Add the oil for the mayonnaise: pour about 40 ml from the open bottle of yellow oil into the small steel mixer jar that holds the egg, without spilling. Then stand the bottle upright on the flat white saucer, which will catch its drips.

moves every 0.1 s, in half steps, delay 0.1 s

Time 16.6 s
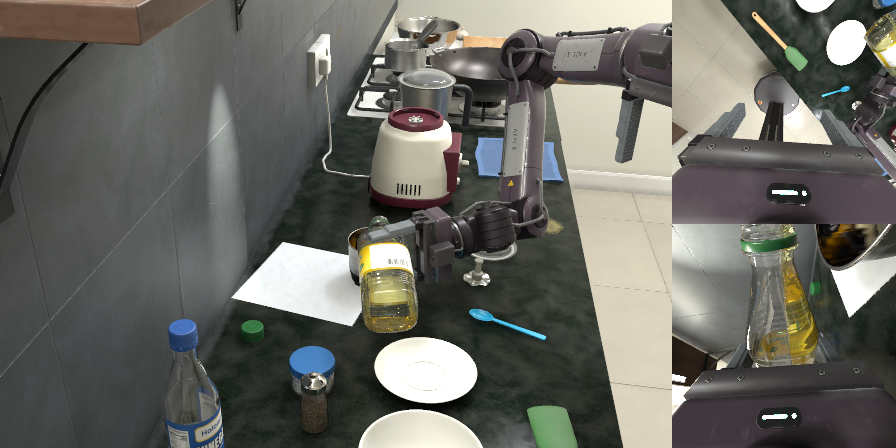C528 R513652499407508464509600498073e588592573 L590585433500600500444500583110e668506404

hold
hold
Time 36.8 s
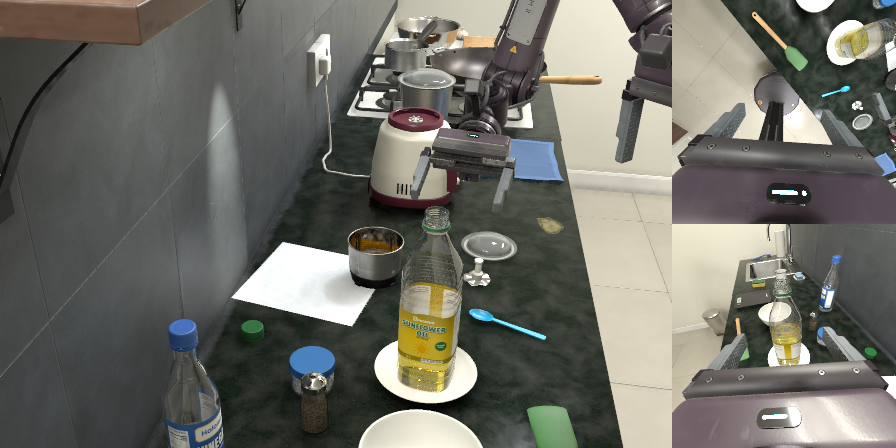C528 R542620488466534412407500536110e590525551 L590585433501600500444500583110e668506405

hold
hold
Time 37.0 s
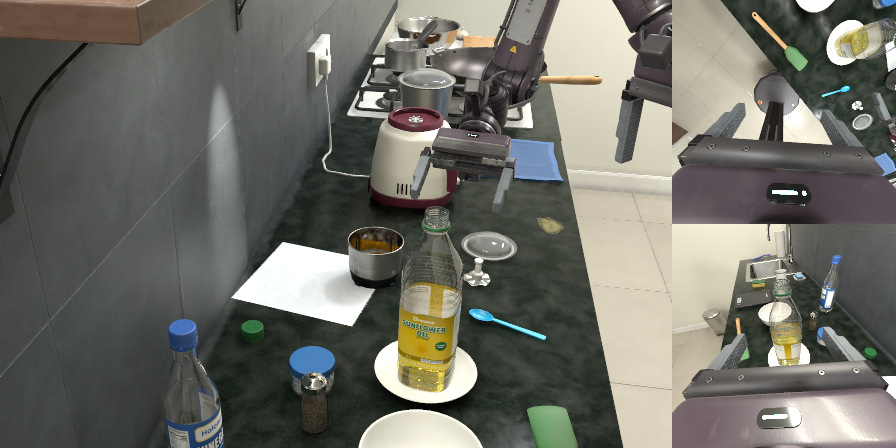C528 R542619488466534412407500536110e590525551 L590585433500600500444500583110e668506405

hold
hold
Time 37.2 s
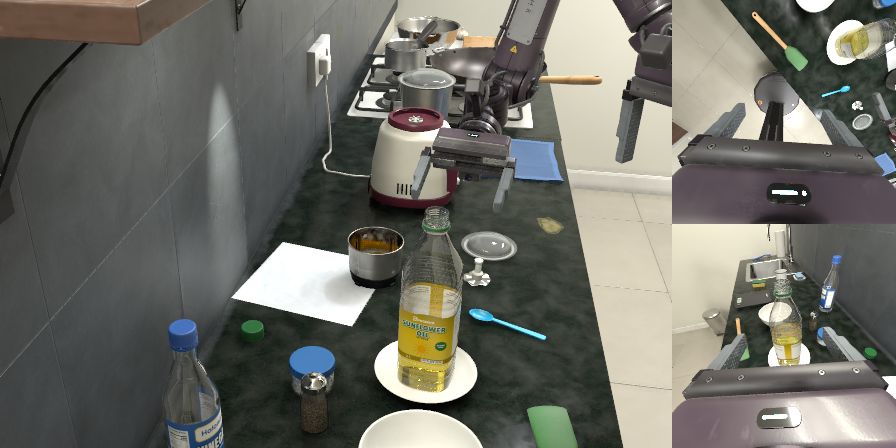C528 R542619488466534412407500536110e590525551 L590585433500600500444500583110e668506405

hold
hold
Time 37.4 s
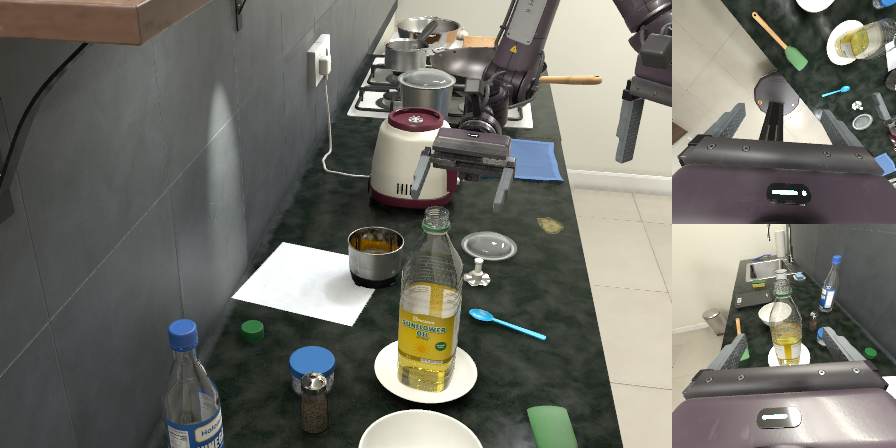C528 R542619488466534412407500536110e590525551 L590585433500600500444500583110e668506405

hold
hold
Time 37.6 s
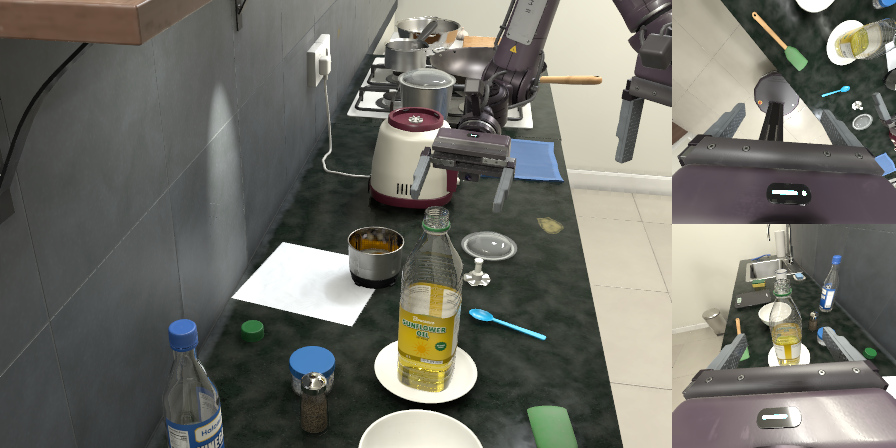C528 R542619488466534412407500536110e590525551 L590585433500600500444500583110e668506405

hold
hold
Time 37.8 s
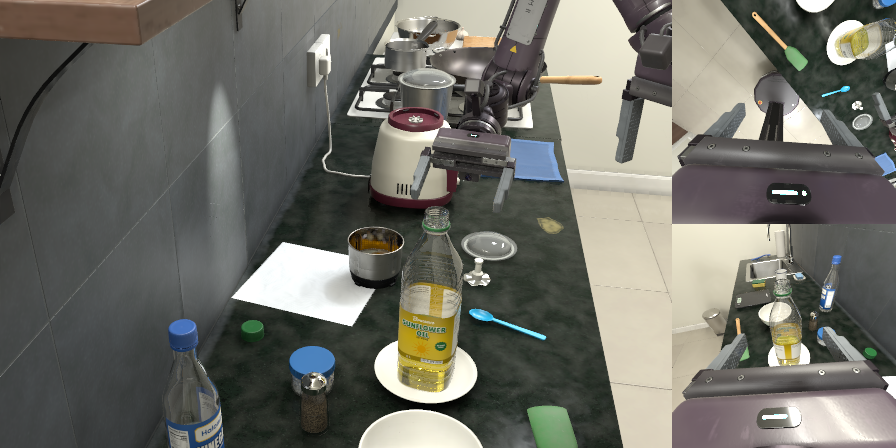C528 R542619488466534412407500536110e590525551 L590585433500600500444500583110e668506405

hold
hold
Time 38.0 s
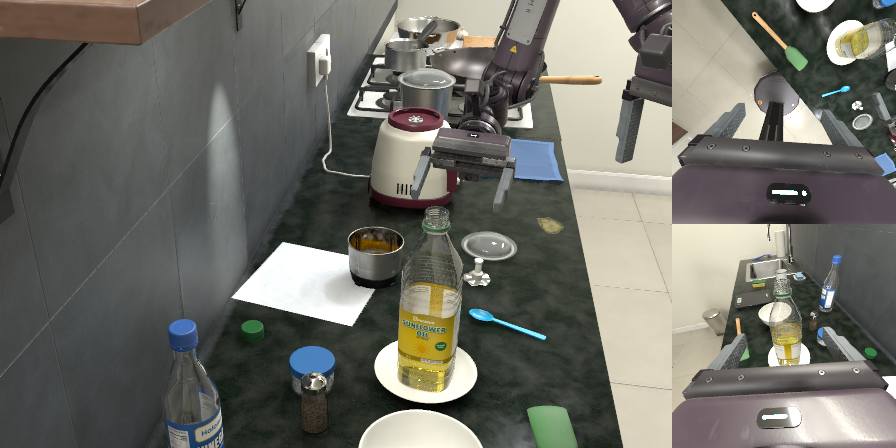C528 R542619488466534412407500536110e590525551 L590585433500600500444500583110e668506405

hold
hold
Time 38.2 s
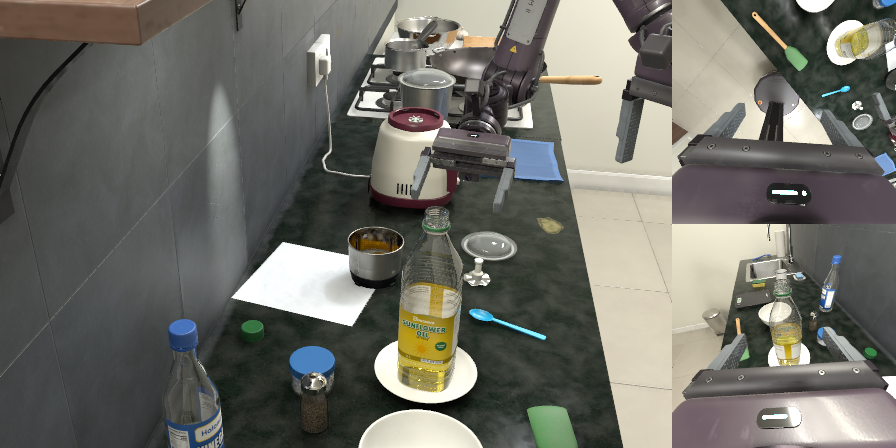C528 R542619488466534412407500536110e590525551 L590585433500600500444500583110e668506405

hold
hold
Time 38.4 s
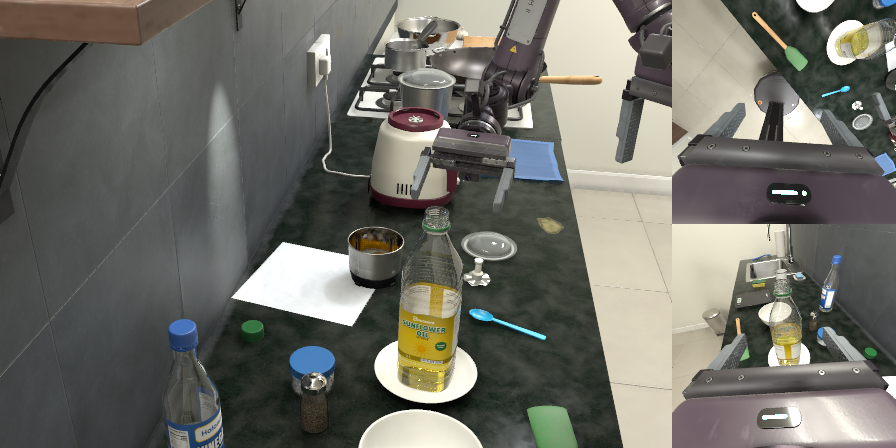C528 R542619488466534412407500536110e590525551 L590585433500600500444500583110e668506405

hold
hold
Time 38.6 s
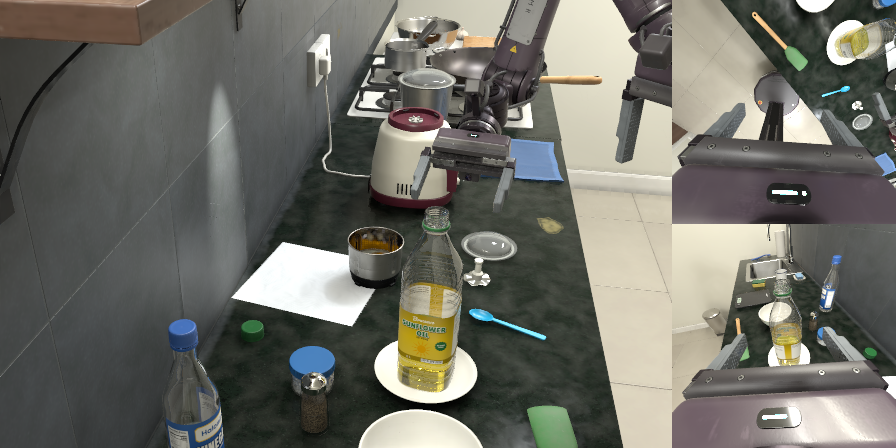C528 R542619488466534412407500536110e590525551 L590585433500600500444500583110e668506405

done
